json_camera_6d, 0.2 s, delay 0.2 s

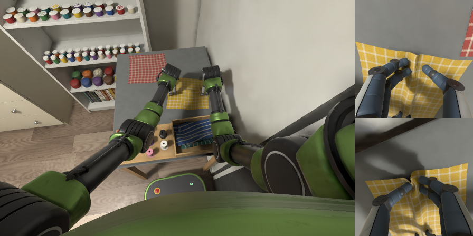R 163 -165 962, 0 45 89, -11 89 -45, 13, tips 0 -13 146, 12 18 147, -12 17 147. L -30 -168 964, 1 45 89, -5 -89 45, 24, tips 0 26 145, 12 -19 147, -12 -11 147. Base. Camera 808, 0 -44 -90
{"right": {"position": [0.163, -0.165, 0.962], "rotation": [0.994, 0.101, -0.049, -0.112, 0.888, -0.445], "gripper": 0.013, "thumb": [0.000, -0.013, 0.146], "index": [0.012, 0.018, 0.147], "middle": [-0.012, 0.017, 0.147]}, "left": {"position": [-0.030, -0.168, 0.964], "rotation": [-0.999, 0.043, -0.016, -0.046, -0.891, 0.452], "gripper": 0.024, "thumb": [0.000, 0.026, 0.145], "index": [0.012, -0.019, 0.147], "middle": [-0.012, -0.011, 0.147]}, "base": [0.000, 0.000, 0.000]}

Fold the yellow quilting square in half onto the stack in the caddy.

{"right": {"position": [0.164, -0.164, 0.965], "rotation": [0.994, 0.101, -0.050, -0.113, 0.889, -0.445], "gripper": 0.000, "thumb": [0.000, -0.004, 0.146], "index": [0.012, 0.015, 0.146], "middle": [-0.012, 0.013, 0.146]}, "left": {"position": [-0.031, -0.167, 0.968], "rotation": [-0.999, 0.043, -0.015, -0.045, -0.891, 0.452], "gripper": 0.011, "thumb": [0.000, 0.014, 0.142], "index": [0.012, -0.009, 0.144], "middle": [-0.012, -0.001, 0.143]}, "base": [0.000, 0.000, 0.000]}
